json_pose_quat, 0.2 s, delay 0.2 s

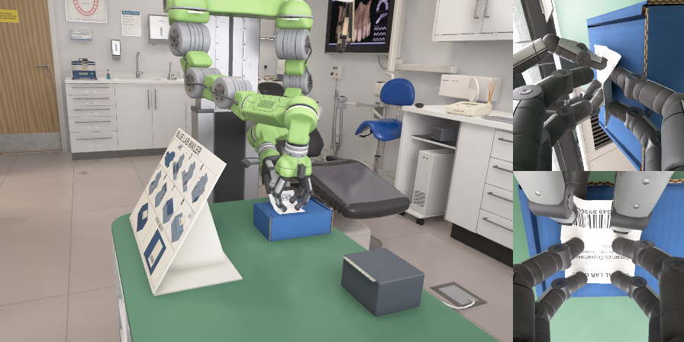R 585 -39 831, -18 0 -98, 1 100 0, 24, tips 19 -20 147, 18 20 146, -18 19 146, -18 -20 146. L 529 -38 851, 88 -11 -45, -44 13 -89, 14, tips 18 18 146, 18 -12 146, -18 -13 146, -18 18 147. Base. Camera 1533 -516 1216, -89 36 -27, 36 93 3
{"right": {"position": [0.585, -0.039, 0.831], "rotation": [0.092, -0.003, -0.996, -0.001], "gripper": 0.024, "thumb": [0.019, -0.020, 0.147], "index": [0.018, 0.020, 0.146], "middle": [-0.018, 0.019, 0.146], "ring": [-0.018, -0.020, 0.146]}, "left": {"position": [0.529, -0.038, 0.851], "rotation": [0.360, -0.541, 0.659, -0.378], "gripper": 0.014, "thumb": [0.018, 0.018, 0.146], "index": [0.018, -0.012, 0.146], "middle": [-0.018, -0.013, 0.146], "ring": [-0.018, 0.018, 0.147]}, "base": [0.000, 0.000, 0.000]}

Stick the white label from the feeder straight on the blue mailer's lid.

{"right": {"position": [0.581, -0.040, 0.821], "rotation": [0.102, -0.003, -0.995, -0.002], "index": [0.018, 0.021, 0.147], "middle": [-0.018, 0.030, 0.149], "ring": [-0.018, -0.031, 0.149]}, "left": {"position": [0.529, -0.039, 0.857], "rotation": [0.359, -0.541, 0.659, -0.378], "gripper": 0.032, "thumb": [0.018, 0.025, 0.147], "index": [0.018, -0.023, 0.147], "middle": [-0.018, -0.023, 0.147], "ring": [-0.018, 0.023, 0.146]}}
